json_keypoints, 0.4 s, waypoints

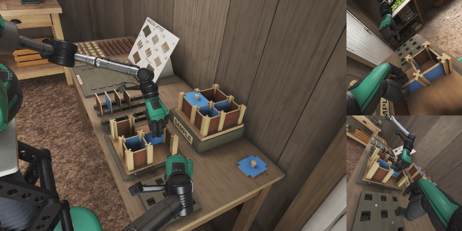R 442 -254 112, 18 30 -94, 46 82 35, 19, tips 15 23 125, 15 71 125, 6 43 74, -10 41 66, -21 39 59. L 491 -20 88, 0 -1 -100, 0 100 -1, 18, tips 15 -30 124, 23 -63 126, 7 -63 125, -10 -41 61, -22 -41 55. Base. Camera 190 -638 703, 42 67 -61, 87 -48 6
{"right": {"points": [420.1, -289.2, 224.6, 432.8, -269.7, 105.3, 450.8, -237.8, 118.8], "thumb": [15.0, 23.0, 124.5], "index": [14.8, 70.6, 125.1], "middle": [5.9, 43.4, 74.3], "ring": [-10.1, 40.7, 65.6], "little": [-21.2, 39.5, 59.3]}, "left": {"points": [491.1, -18.8, 207.5, 490.8, -0.9, 87.3, 490.8, -39.1, 87.7], "thumb": [14.9, -30.0, 124.3], "index": [23.4, -63.2, 125.6], "middle": [6.9, -63.1, 125.3], "ring": [-9.9, -41.0, 60.5], "little": [-22.1, -40.5, 55.3]}, "base": [0.0, 0.0, 0.000]}

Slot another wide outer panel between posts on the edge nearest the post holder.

{"right": {"points": [420.1, -289.2, 224.9, 433.0, -270.0, 105.5, 451.3, -238.0, 119.1], "thumb": [15.1, 23.1, 124.5], "index": [14.7, 70.6, 125.4], "middle": [5.7, 43.6, 74.6], "little": [-21.6, 39.5, 58.8]}, "left": {"points": [491.2, -18.0, 227.8, 490.8, -0.2, 107.6, 490.9, -38.3, 108.0], "thumb": [14.9, -30.2, 124.3], "index": [23.3, -63.2, 125.6], "middle": [6.9, -63.3, 125.2], "ring": [-9.9, -40.0, 65.5], "little": [-21.7, -39.7, 59.1]}, "base": [0.0, 0.1, 0.000]}
